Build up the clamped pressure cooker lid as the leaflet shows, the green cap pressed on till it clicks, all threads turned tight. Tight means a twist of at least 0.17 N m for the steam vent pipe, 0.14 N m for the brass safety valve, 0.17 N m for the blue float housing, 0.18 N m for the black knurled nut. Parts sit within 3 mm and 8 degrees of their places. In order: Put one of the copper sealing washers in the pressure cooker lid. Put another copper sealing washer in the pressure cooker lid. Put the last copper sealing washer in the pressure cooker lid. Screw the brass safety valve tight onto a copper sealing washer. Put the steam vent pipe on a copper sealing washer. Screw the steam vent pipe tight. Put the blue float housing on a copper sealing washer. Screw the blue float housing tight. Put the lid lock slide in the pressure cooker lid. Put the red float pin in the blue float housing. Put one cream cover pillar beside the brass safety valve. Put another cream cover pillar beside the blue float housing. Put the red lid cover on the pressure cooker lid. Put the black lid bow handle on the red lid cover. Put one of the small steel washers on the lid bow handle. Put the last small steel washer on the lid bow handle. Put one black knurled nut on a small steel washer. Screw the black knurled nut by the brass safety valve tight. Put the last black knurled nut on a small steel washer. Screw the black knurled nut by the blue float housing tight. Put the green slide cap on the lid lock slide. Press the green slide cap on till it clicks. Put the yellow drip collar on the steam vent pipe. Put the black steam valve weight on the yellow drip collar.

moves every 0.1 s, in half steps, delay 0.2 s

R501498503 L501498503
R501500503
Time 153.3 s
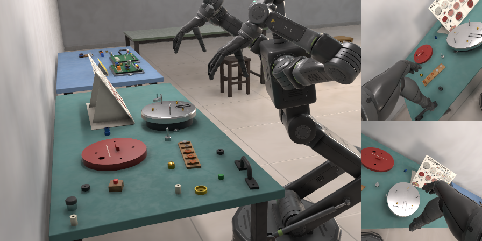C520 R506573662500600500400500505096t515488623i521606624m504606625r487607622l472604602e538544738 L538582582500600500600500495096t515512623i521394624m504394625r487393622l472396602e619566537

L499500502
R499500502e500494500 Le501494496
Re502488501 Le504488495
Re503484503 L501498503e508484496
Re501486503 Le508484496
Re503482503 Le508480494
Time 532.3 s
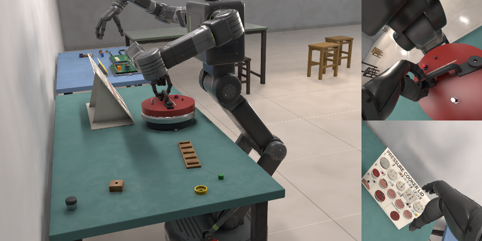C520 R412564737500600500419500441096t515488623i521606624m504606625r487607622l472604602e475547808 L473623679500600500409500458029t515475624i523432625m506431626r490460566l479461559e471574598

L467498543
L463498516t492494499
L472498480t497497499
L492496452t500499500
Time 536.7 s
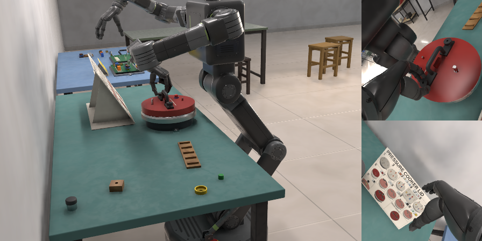C520 R412564737500600500419500441096t515488623i521606624m504606625r487607622l472604602e476547808 L472623683500600500402500519022t522472624i524435625m505436625r490459557l478459552e465569619

L503498499502396501500m501495500l501501505
L501498498502396501500t497501500m501499500r500500503
L503500499501418498500t498495500i500504500m500504500r500500504l500500504
L503500499501456498500t498496500
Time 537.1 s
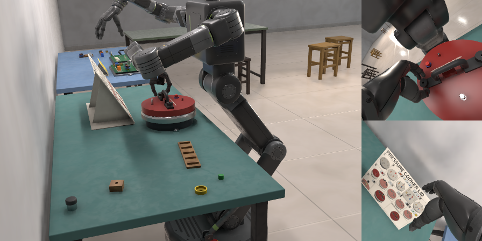C520 R412564737500600500419500441096t515488623i521606624m504606625r487607622l472604602e476547808 L471623683499600500412499452035t517478624i524428625m506429625r490460563l479461556e470573603

Lt499496500i500504500m500504500
L500502500t499497500i500504500m500504500
Li500504500m500504500
L502498497t500502500i500504500m500504500
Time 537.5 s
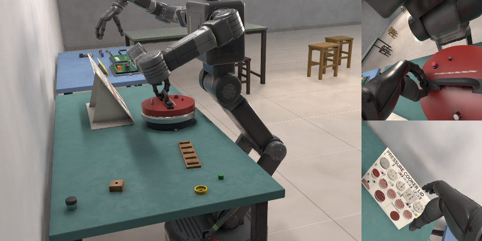C520 R412564737500600500419500441096t515488623i521606624m504606625r487607622l472604602e476547808 L472624683500600500430500429026t515474624i524433625m506433625r490460566l479461559e474575595

L504496497502522501500i500505500m500504500
L501498498499560502500t500499500i499500500m500499500e473486549
L501498498499590502500t501485497i499505498m500505498r500499499l500500499
L500498500500602500500t503472491i498512495m500511494r500500497l501500497
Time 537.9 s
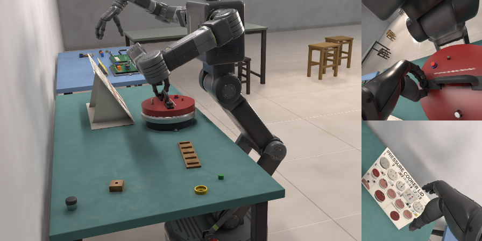C520 R412564737500600500419500441096t515488623i521606624m504606625r487607622l472604602e476547808 L472624683500600500423500436023t515475624i524437626m506437625r490460566l479461559e473575596

L501498498500604500500t504467486i498518493m499516492e470478591
L502498497500604500500t501469486m499514493r500500497l501499497
L503496495498584499500t497469487i497520493m500513494r500500497
L503496495498546499500t494470487m501512495r500500497l500500498
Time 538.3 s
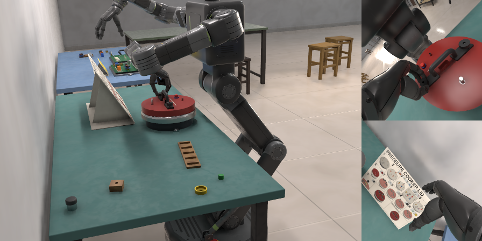C520 R412564738500600500419500441096t515488623i521606624m504606625r487607622l472604602e476547808 L471624684500600501400500501015t521468623i524436625m505440623r490460563l479461557e467572611

Lt491470487r500500497l500500498
hold
Lt489470486m500509495r500499497l500499498
Lt496477491i497515495m500507496r500500498
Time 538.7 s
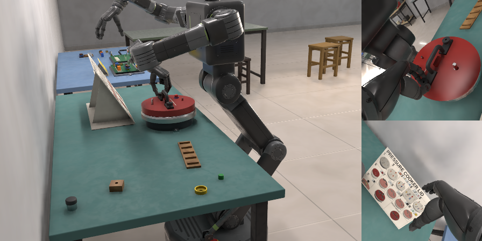C520 R412564738500600500419500441096t515488623i521606624m504606625r487607622l472604602e475547808 L472624684501600500404500529014t525468623i524436625m505443624r491460560l479460554e465570620

L499496493t496492498i499505499m500502499r500500501l500501500
Lt500501500i500499500m501500500l500501501
L499494493t500501500m501499500
L499494493t499502500i500499500m501498500
Lt499502500i500498500m500498500
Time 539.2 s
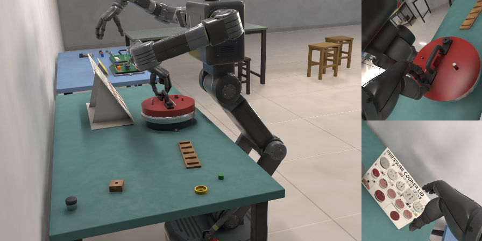C520 R412564737500600500419500441096t515488623i521606624m504606625r487607622l472604602e475547808 L472624684501600500404500529017t526470624i524435626m504442624r491460559l479460553e465570620

Lt498505500i500494500m500494499r500500501l500500501
Lt495509501i500492500m501487500r500500503l501501502
Lt493507501m501486500r500500504l501501503
Lt493505501m501493501r499499503
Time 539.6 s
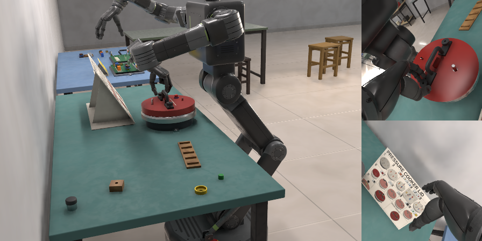C520 R412564737500600500419500441096t515488623i521606624m504606625r487607622l472604602e475547808 L471623683500600500404500529026t524474624i524431626m505435624r491460560l479460554e465569620

L503498499t495502500m501499501r499500503l500500502
Ll500500502
L503498499m500501500r500500502
L503498499l500500501
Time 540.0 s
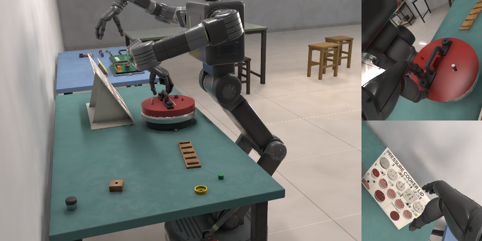C520 R412564737500600500419500441096t515488623i521606624m504606625r487607622l472604602e475547808 L471623683500600500404500529040t516480625i524426626m506425625r490460564l479461557e465569620

Ll500500501
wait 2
L505474496500496500500
L511448492500490500500e494474485
L527426481500482500500e496466463
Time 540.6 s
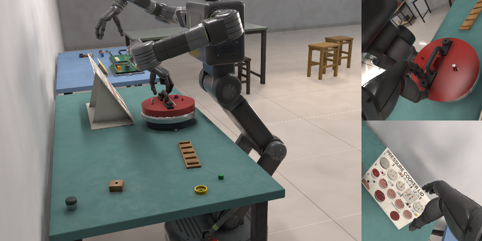C520 R412564737500600500419500441096t515488623i521606624m504606625r487607622l472604602e475547808 L472623683500600500404500529039t516480624i524426626m506426625r490460566l479461559e465569620

L544422467500474500500e498452442
L556428449500466500500e506446421
L561436436500462500500e516452406
L560446421500460500500e531472391
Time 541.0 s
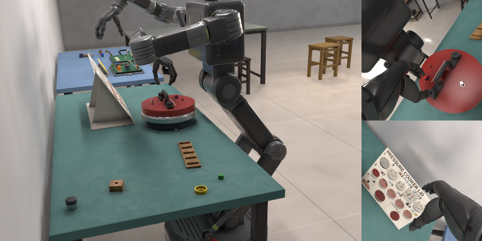C520 R412564737500600500419500441096t515488623i521606624m504606625r487607622l472604602e475547808 L478609679500600500401500515040t516480624i524426626m506426625r490460566l479461559e464563613

L554454411501460498500e547480380
L541464402501458498500
L528472397501458498500e581498376
L511484391499458497500
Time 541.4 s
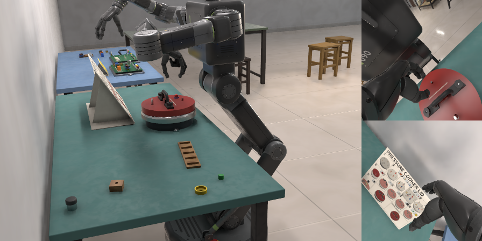C520 R412564737500600500419500441096t515488623i521606624m504606625r487607622l472604602e476547808 L489598663499600500401499488040t516480624i524426626m506426625r490460566l479461559e470555591

L496494390499458497500
L476504392498458499500
L460512400500458500500
L444522411500460500500
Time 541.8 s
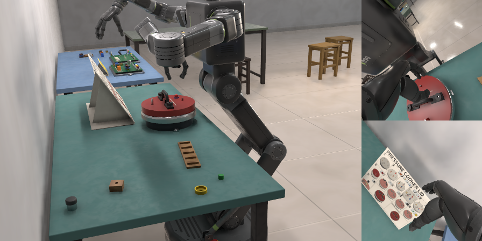C520 R412564737500600500419500441096t515488623i521606624m504606625r487607622l472604602e476546808 L490596642500600501409500459040t516480624i524426626m506426625r490460566l479461559e489555566

L435532420498460499500
L425542430498460499500e535504483
L422552442499462502500
L431566459499466502500
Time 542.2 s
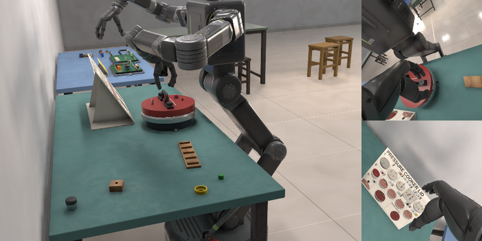C520 R412564737500600500419500441096t515488623i521606624m504606625r487607622l472604602e476546808 L478601624500600501424501435040t516480624i524426626m506426625r490460566l479461559e506556555

L448572473499470502500
L470552488499482502500
hold
hold
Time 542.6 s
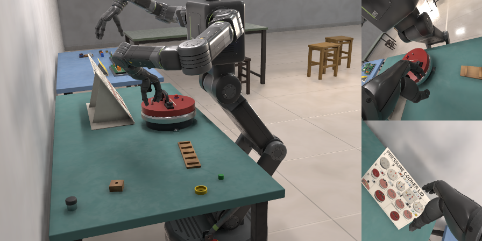C520 R412564737500600500419500441096t515488623i521606624m504606625r487607622l472604602e476547808 L466614616501600500441501419040t516480624i524426626m506426625r490460566l479461559e509560554

hold
hold
L501498498 B498499504
B490498516
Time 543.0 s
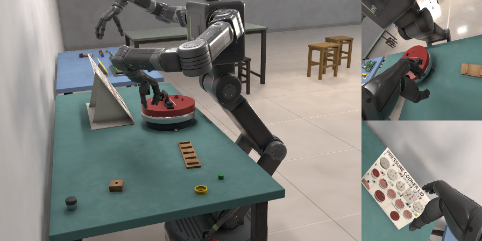C520 R412564737500600500419500441096t515488623i521606624m504606625r487607622l472604602e476547808 L465615617500600500442500419040t516480624i524426626m506426625r490460566l479461559e509561554

B480495533
B471492548
B464489559
B459488568
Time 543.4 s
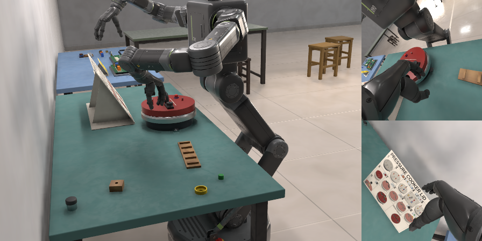C520 R413564731500600500423500436096t515488623i521606624m504606625r487607622l472604602e474547807 L473615615500600500447500415040t516480624i524426626m506426625r490460566l479461559e519561555

B458488569
B460488567
B465490558
B472492546
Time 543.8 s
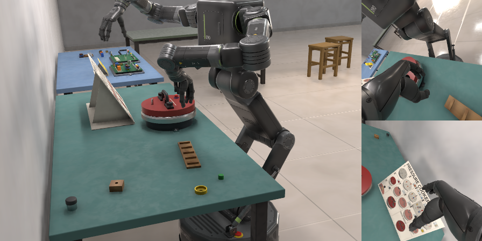C520 R421564719500600500437500422096t515488623i521606624m504606625r487607622l472604602e465547804 L503615616499600500465500406040t516480624i524426626m506426625r490460566l479461559e557561565

B481495531
B491498515
hold
hold
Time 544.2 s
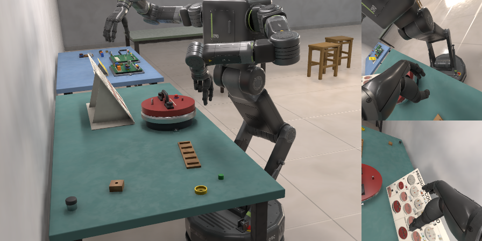C520 R427564712500600500447499415096t515488623i521606624m504606625r487607622l472604602e459547800 L521615619499600500476500403040t516480624i524426626m506426625r490460566l479461559e584561577

hold
hold
hold
hold
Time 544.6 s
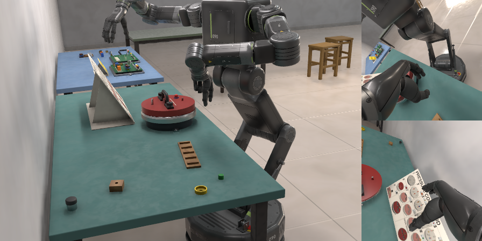C520 R426564710500600500447500415096t515488623i521606624m504606625r487607622l472604602e459547800 L520615618500600500476500403040t516480624i524426626m506426625r490460566l479461559e585561577

hold
hold
L503490478500488500500t499498500i500504500m500502500
L504482453502476499500t500497500i499503500
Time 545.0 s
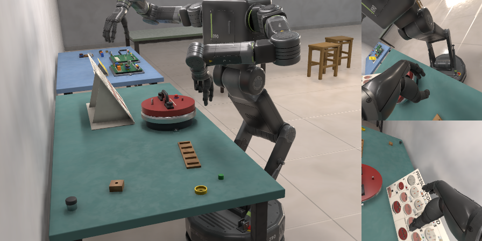C520 R426564711500600500447500415096t515488623i521606624m504606625r487607622l472604602e459547800 L520615619500600500476500403040t516480624i524426626m506426625r490460566l479461559e585561577

L506482424500464500500t501485497i499508498m500507498r500500498l500499499
L508490407500456500500t500497500i500502500m500503500r500500501l500499500
L509498396500450500500t500491498i500506499m500505499r500500499l500500499
L508504391500448500500t499505501i500498501m500499501r500500501l500500501
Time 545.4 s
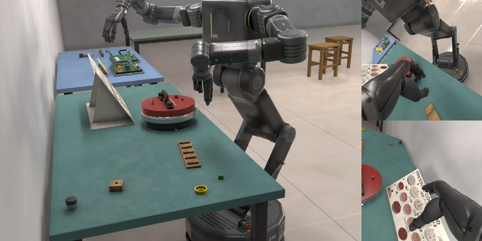C520 R426564711500600500447500415096t515488623i521606624m504606625r487607622l472604602e459547800 L521612608500600500494500400025t516472623i523432625m506431624r490460565l478461559e590559577

L505508388500446500500m500499501
L507510390499446498500e527490502
L506514393499448498500e522490503
L508514391498448501500
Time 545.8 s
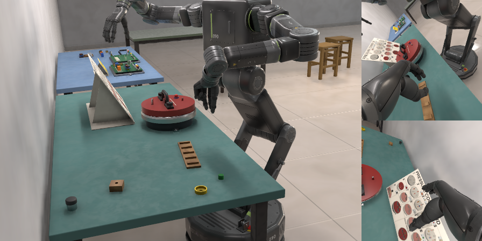C520 R426564711500600500447500415096t515488623i521606624m504606625r487607622l472604602e459547800 L522614586500600501531501405029t515475624i523431626m506431625r490460566l478461559e599558577

L508520391498448501500
L506522393497448500500
L506528395497448500500
L504530397498448501500
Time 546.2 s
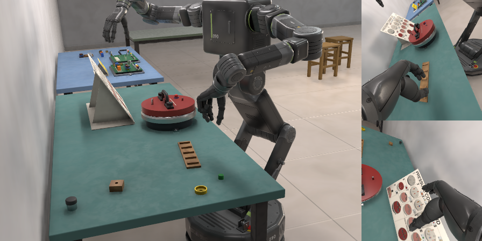C520 R426564711500600500447500415096t515488623i521606624m504606625r487607622l472604602e459547800 L524617564500600501563501422030t515476624i523431626m506431626r490460566l478461560e602558578

L506538398498450501500
L505544404497452500500
L504554415499454498500
L501562428499458498500e458524502
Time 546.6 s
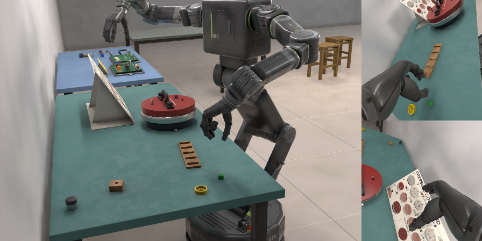C520 R426564711500600500447500415096t515488623i521606624m504606625r487607622l472604602e459547800 L525624543500600501586501450030t515476624i523431626m506431626r490460566l478461560e600560578

L501564450498468501500e464528503
L500560472497478500500e478526507
L500538490497488500500e491518505
Le498506501
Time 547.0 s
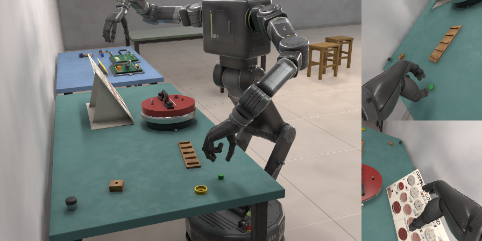C520 R426564710500600500447500415096t515488623i521606624m504606625r487607622l472604602e459547800 L526636530500600501597500474030t515476624i523431626m506431626r490460566l478461560e592566578

L500498503
L500498503
hold
hold
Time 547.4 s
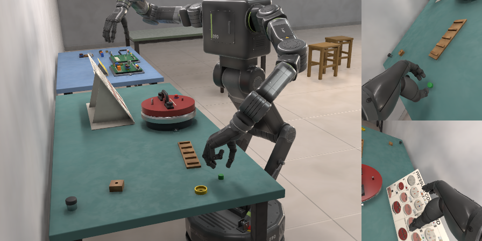C520 R426564711500600500447500415096t515488623i521606624m504606625r487607622l472604602e459547800 L525640529500600500597500478030t515476624i523431626m506431626r490460566l478461560e591568579

hold
L497498502
hold
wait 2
L501512502
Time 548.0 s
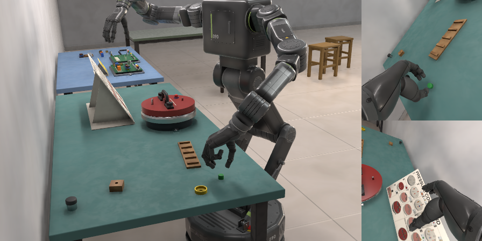C520 R426564711500600500447500415096t515488623i521606624m504606625r487607622l472604602e459547800 L525640529500600500597500477030t515476624i523431626m506431626r490460566l478461560e591568579

L501526502
L501536502
L501534502
L501528502
L501518502
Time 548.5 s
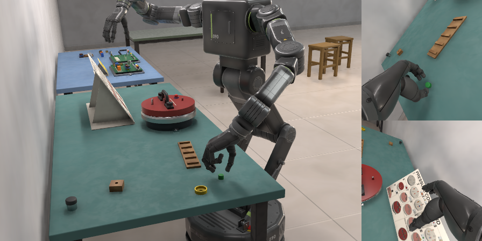C520 R426564711500600500447500415096t515488623i521606624m504606625r487607622l472604602e459547800 L525644529500600500597500477030t515476624i523431626m506431626r490460566l478461560e588570580

L501510502
hold
hold
Lt500498501i500504500m500503500
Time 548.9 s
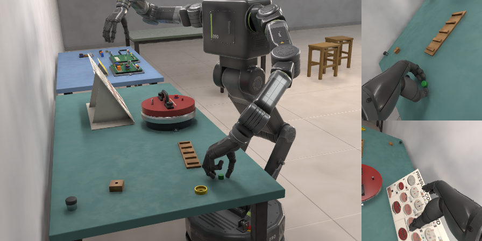C520 R426564711500600500447500415096t515488623i521606624m504606625r487607622l472604602e459547800 L525649529500600500597500477030t515476624i523431626m506431626r490460566l478461560e586573581

Lt500496501i500506500m500506500
Lt500495500i500506500
Lt500494500i500506500m500506500
Lt500494500i500506500m500506500
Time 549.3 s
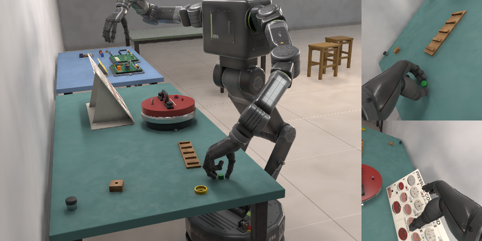C520 R426564711500600500447500415096t515488623i521606624m504606625r487607622l472604602e459547800 L525649529500600500597500477023t515473625i523435626m506435626r490460566l478461560e586573581

Lt500495500i500507500m500506500
Li500507500m500506500
Lt500495499i500503499m500502499
Lt501487496i499505497m500504497r500500498l501500498
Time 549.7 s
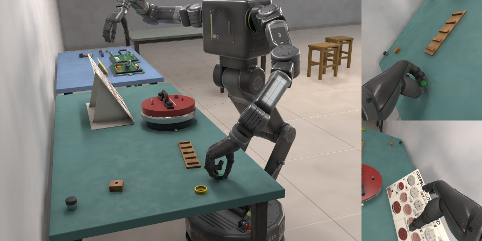C520 R426564711500600500447500415096t515488623i521606624m504606625r487607622l472604602e459547800 L525649529500600500597500477013t515469625i524441627m506441626r490460566l478461560e586573581

Lt502479493i498508496m500507496r500500497
Lt503479492i498509496m500508496r500500497l501500497
Lt503481493i498510496m499509496r500500497
Lr500500497l501500498
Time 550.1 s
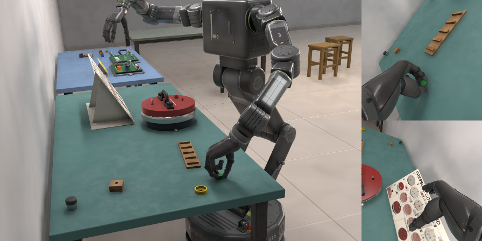C520 R426564711500600500447500415096t515488623i521606624m504606625r487607622l472604602e459547800 L525649529500600500597500477010t515466624i524442626m506441625r490460564l479461558e586573581

Lr500500497l501499498
Lr500500497l500500498
Ll500500498
L498486501r500499497l500500498
L500464503
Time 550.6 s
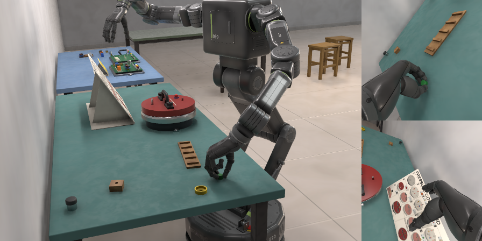C520 R426564711500600500447500415096t515488623i521606624m504606625r487607622l472604602e459547800 L525649529500600500597500477009t515466624i524442625m506441625r490460560l479460554e586573581

L498440517500502500500
L494428541500506500500r500499499l500499499e564454490
L487426570501508502500e571450492
L483434591501510502500
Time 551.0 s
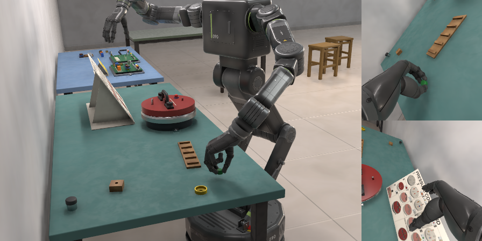C520 R426564710500600500447500415096t515488623i521606624m504606625r487607622l472604602e459547800 L525643530501600500597499477009t515466624i524442625m506441625r490459557l479460552e591570579

L480446606501512502500r499499499l500499499
L476454611500512500500
L476462614502512499500
L476466617502514499500
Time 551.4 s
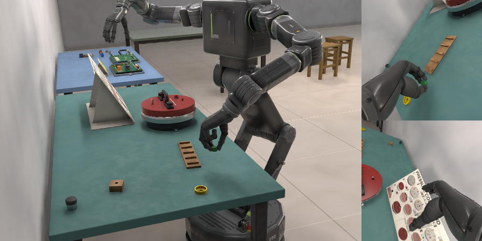C520 R426564711500600500447500415096t515488623i521606624m504606625r487607622l472604602e459547800 L521630547500600500596500470009t515466624i524442625m506441625r490458557l478459551e604561579

L474470615501514502500e514486502
L476474614501512502500e504486499
L476476617503512500500e496492498
L474478618502512499500e489496496
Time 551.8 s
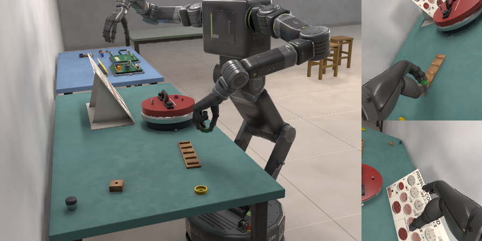C520 R426564711500600500447500415096t515488623i521606624m504606625r487607622l472604602e459547800 L516623570500600499593500462009t515466624i524442625m506441625r490458556l478458551e609558579

L474480618500512500500e478498495
L476482617500512500500e469502494
L477482618501514502500e464504493
L476486617501514502500e451508493
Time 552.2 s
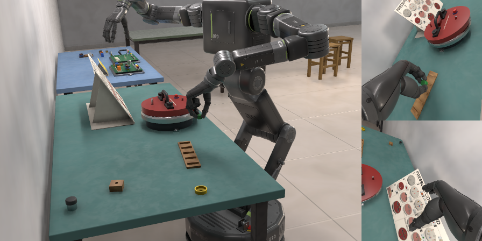C520 R426564711500600500447500415096t515488623i521606624m504606625r487607622l472604602e459547800 L511619593500600500589499455009t515466624i524442625m506441625r490458556l478458551e607556579

L476486617501512502500e439508495
L476488617502512499500
L477490616502512499500
L476492617501512502500
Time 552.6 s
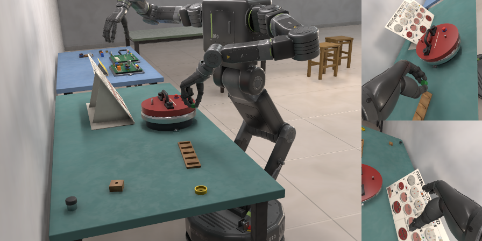C520 R426564711500600500447500415096t515488623i521606624m504606625r487607622l472604602e459547800 L506616617500600500585500447009t515466624i524442625m506441625r490458556l478458551e598557577

L476494617501512502500
L476494617501512502500
L476498614500512500500e395520522
L479502609500512500500i497511496m500510495r500499500e397516528
